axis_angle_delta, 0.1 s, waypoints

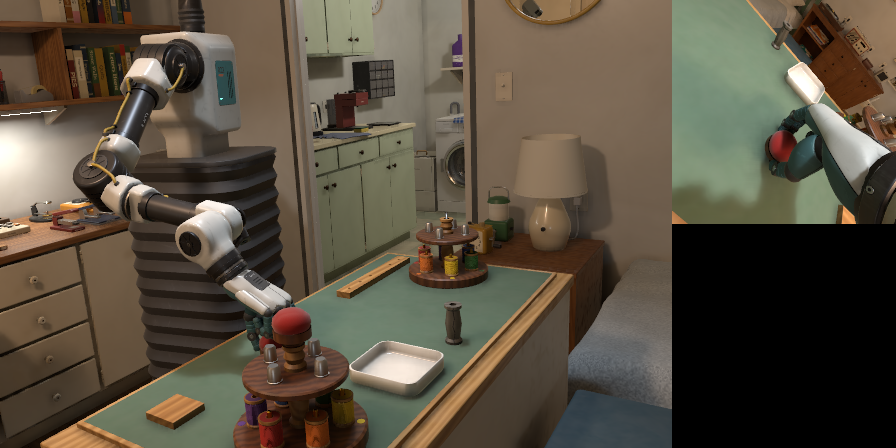R 424 -516 35, 0 0 -100, 100 1 0, 45, tips 15 16 124, 24 75 125, 6 76 125, -10 40 66, -22 39 60. Base. Camera 886 -1386 479, -35 91 -24, 94 34 -7

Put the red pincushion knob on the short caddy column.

position: 0.0 0.0 0.0; rotation: 0.14 0.27 0.95 0.3; gripper: 2.8; thumb: 0.2 3.2 -0.8; index: -0.2 -1.4 -0.3; middle: 0.0 -1.4 -0.4; ring: 0.0 0.0 -0.3; little: 0.1 0.0 -0.3
base: 0.0 0.0 0.0
